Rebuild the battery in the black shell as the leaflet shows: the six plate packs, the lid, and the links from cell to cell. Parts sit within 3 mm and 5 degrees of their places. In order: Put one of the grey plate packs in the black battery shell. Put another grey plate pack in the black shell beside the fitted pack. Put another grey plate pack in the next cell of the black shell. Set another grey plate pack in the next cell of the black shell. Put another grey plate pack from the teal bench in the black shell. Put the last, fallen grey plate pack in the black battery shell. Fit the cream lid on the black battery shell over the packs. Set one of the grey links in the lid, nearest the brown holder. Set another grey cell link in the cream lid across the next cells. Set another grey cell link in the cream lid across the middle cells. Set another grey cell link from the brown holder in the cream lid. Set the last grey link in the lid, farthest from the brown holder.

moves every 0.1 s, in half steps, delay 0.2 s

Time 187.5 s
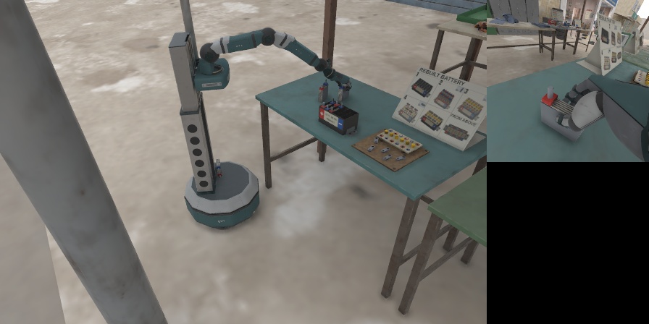C538 R639754747526588540584499446022t516529624i522566625m503565625e524664739

R501500504497496502500
R500500503498498501500
R500500503
hold
Rt500514496i499491498m501495498
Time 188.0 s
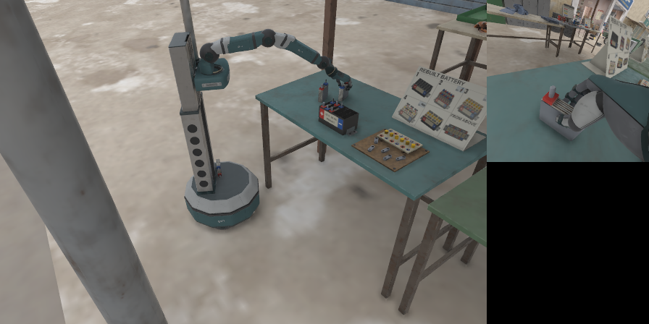C538 R639754747520591536588500452022t516529624i522566625m503565625e524666739

Rt501500500i500499500m500499500
R500500503500500500500t500498500i500502500m500502500
Rt500496500i500504500m500504500
R500500500502502499500t500489500i500510500m500510500
R499500498505506496500t499489500i500512500m500511500
R499498496508510494500t499493500i500506500m500507500
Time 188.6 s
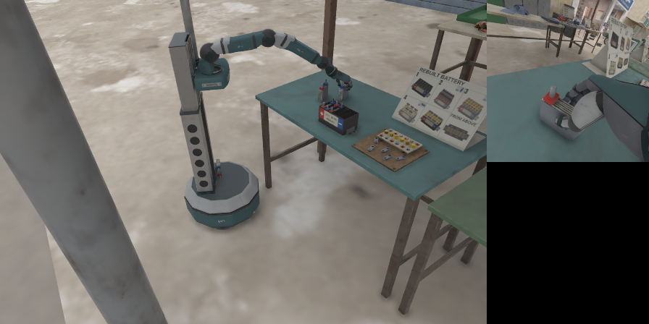C538 R639754747520591536588500452033t516523624i522572625m503571625e524666740

R501496494511514492500i499500500
R500498497514514492500m501500500
R500500497511512495500
R500500497506506495500
hold
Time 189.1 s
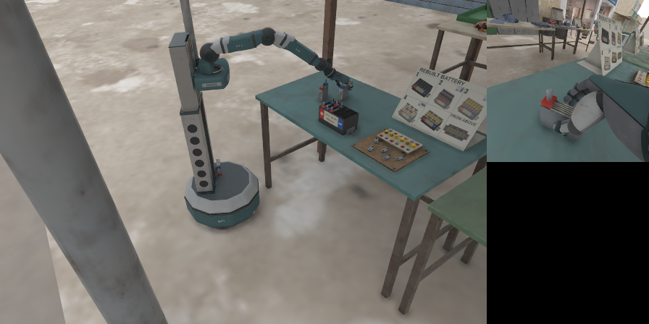C538 R640753747530585543582500442046t515516624i521577625m504578626e524664739

hold
R498500501t500505500i500495500m500495500
hold
Ri500495500m500495500
R500500500t500504500i500495500m500495500
Ri500495500m500495500
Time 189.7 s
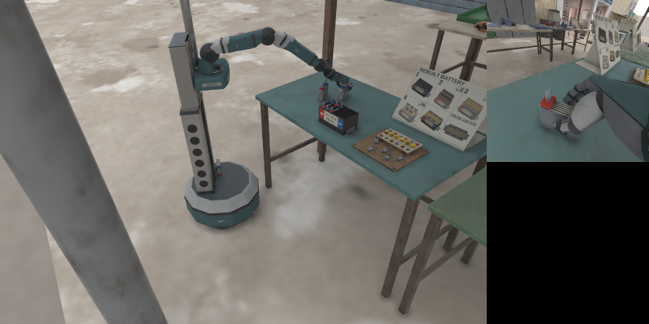C538 R640753747531585543581500442039t515519624i521573625m504574626e524663739

Rt500504500i500495500m500494500
Rt500504500i500495500m500494500
Rt500504500i500495500m500494500
Rt500504500i500495500m500499500
R500498503t500509498i500494498m500496498
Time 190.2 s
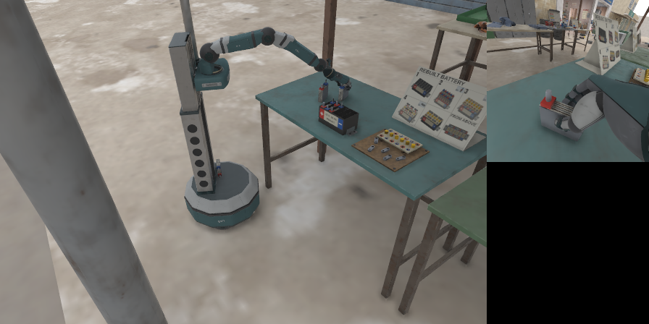C538 R640753747531585543581500442026t516524624i521566625m504566626e524663739

R500496503t501520494i500488495m500493496
R500492500t503528490i499483493m500490495
R500484500m500490496
R499472498t503527490i499482494m500489496
R499452491500502500500
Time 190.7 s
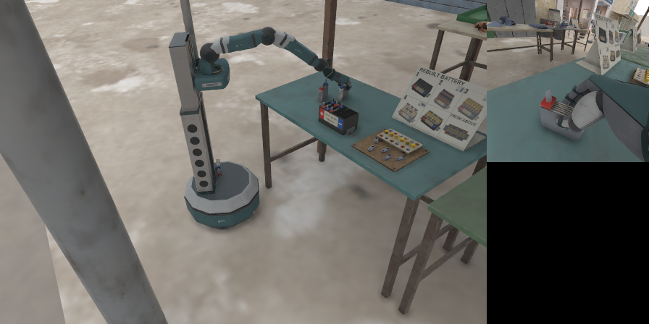C538 R639753747531585543581500442022t515527624i521564625m504564625e523663739

R493438478500504500500
R487422458500506500500
R479418441500508500500
R478420432498508501500
R476424426498510501500
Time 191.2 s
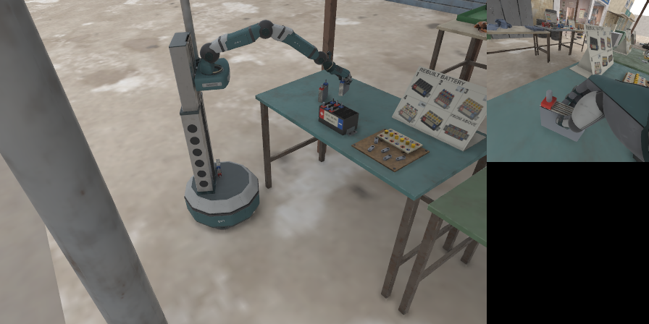C538 R638738740532585542579500439022t515527624i520564625m503564626e521653737

R475430422498510501500
R473438416498512501500
R471450410498512501500
R470462405498514501500
R468476402498514501500
